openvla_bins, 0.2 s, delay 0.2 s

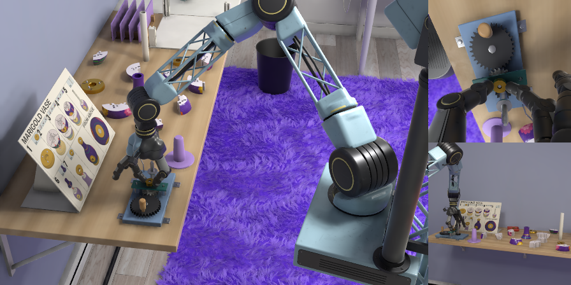R -201 113 2025, 0 80 60, -92 -24 32, 21, tips 0 -23 176, 30 103 172, 0 21 178, -30 103 172. Base. Camera 1388, 0 -80 -60

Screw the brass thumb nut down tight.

128 127 128 127 141 138 13 128 118 131 128 133 125 128 142 134 128 133 125 128 128 128
